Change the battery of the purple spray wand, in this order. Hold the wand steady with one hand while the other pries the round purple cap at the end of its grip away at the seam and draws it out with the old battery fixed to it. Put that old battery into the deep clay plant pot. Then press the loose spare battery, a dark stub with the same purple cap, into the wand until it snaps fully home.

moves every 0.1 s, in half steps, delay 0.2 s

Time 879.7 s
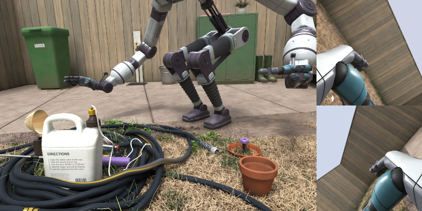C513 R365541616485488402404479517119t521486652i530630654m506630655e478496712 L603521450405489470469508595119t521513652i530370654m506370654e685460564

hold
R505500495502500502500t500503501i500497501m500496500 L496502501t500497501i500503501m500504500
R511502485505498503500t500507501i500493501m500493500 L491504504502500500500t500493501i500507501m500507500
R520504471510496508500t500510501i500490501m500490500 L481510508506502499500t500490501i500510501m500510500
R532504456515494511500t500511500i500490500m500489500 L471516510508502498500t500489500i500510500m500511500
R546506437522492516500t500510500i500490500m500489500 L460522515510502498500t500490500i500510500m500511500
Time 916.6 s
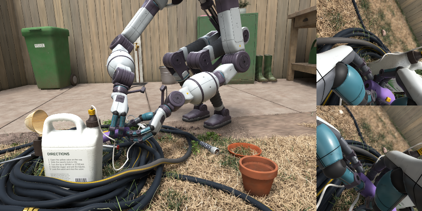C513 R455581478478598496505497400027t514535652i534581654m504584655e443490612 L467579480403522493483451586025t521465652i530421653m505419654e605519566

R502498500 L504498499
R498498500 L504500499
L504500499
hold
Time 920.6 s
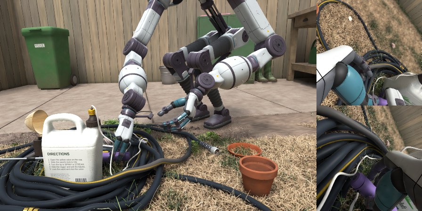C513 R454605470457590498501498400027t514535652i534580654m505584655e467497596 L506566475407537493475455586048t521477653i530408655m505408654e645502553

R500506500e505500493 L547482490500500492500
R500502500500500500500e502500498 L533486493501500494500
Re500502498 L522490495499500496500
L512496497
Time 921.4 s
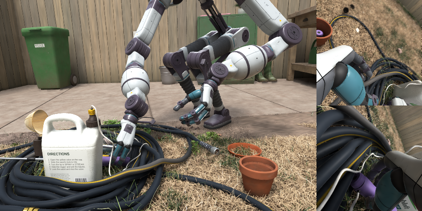C513 R453609470453588497501497400027t514535652i534580654m505584655e470497593 L521561472411546493471458586048t521477653i530408655m505408654e658491547

Rt499500500i500499500m500499500
Rt500499500i500501500m500501500
hold
Rt500501500i500501500m500501500
Rt500500499m500501500
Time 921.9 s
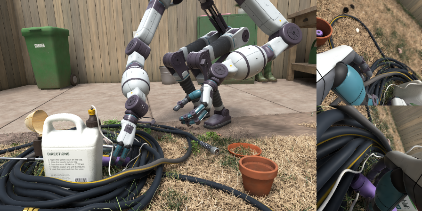C513 R454609470453588497500497400031t514532652i534582655m505584655e470497593 L521561472411545493471458586048t521477653i530408655m505408654e658491547

Rt501496500i500504500m500505500
Rt504494500i499507499m500506499
Rt506496501i497506500m501503500
Rt505499501i496502500m501500500
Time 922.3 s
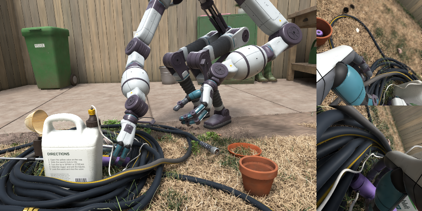C513 R453609470453588497501497400037t515529652i534585655m505588655e470497593 L521561472411545493471458586048t521477653i530408655m505408654e658491547

R502496500t503498501i497502500m501501500
R504490501
R510480500m500501500
R516468501
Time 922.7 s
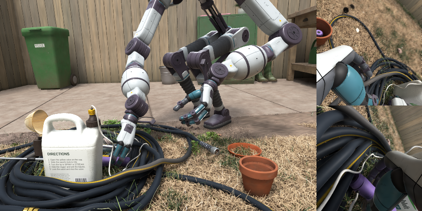C513 R454609470453588497501497400044t520526653i530590654m506591655e470497593 L521561472411545493471458586048t521477653i530408655m505408654e658491547

R523454501t501500500
R528444504e469498525
R532438507e465496526
R532432514e464496532
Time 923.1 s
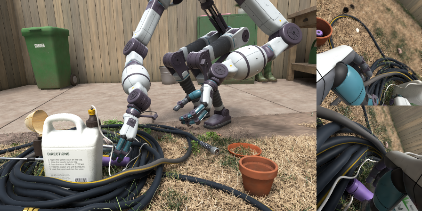C513 R459599470453588497501497400045t521525653i530591654m506591655e464497598 L521561472411545493471458586048t521477653i530408655m505408654e658491547

R532426524e464498540
R530420535e461496545
R528418545e458496550
R527414549e460494552
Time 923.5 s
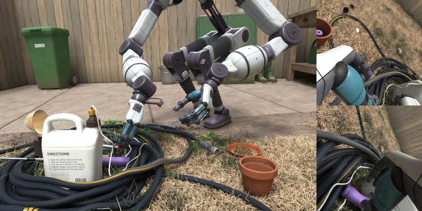C513 R464586474453588497501497400045t521525653i530591654m506591655e458497604 L521561472411545493471458586048t521477653i530408655m505408654e658491547

R527418548e464494544
R523428542e473494534
R517446533e481496525
R511462522e487496515
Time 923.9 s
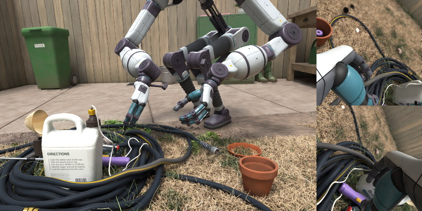C513 R470568484454588496501496400045t521525653i530591654m506591655e450496615 L521561472411545493471458586048t521477653i530408655m505408654e658491547

R505480513
hold
hold
hold
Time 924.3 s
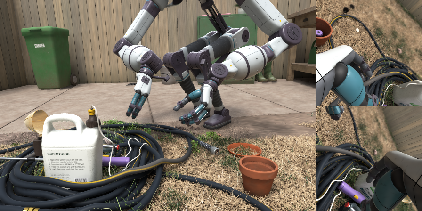C513 R472561489454588497501497400045t521525653i530591654m506591655e447495619 L521561472411545493471458586048t521477653i530408655m505408654e658491547

hold
hold
hold
hold
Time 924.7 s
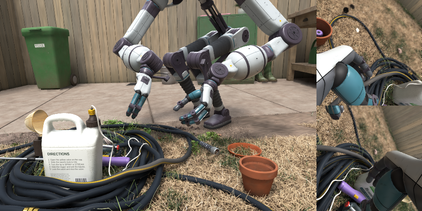C513 R472562489453588497501497400045t521525653i530591654m506591655e447495619 L521561472411545493471458586048t521477653i530408655m505408654e658491547

hold
hold
hold
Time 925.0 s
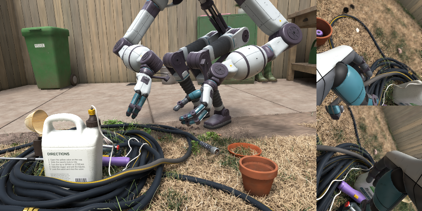C513 R472562489453588497501497400045t521525653i530591654m506591655e447495619 L521561472411545493471458586048t521477653i530408655m505408654e658491547

hold
hold
hold
hold
hold
hold
hold
hold
hold
hold
hold
R500498500
done
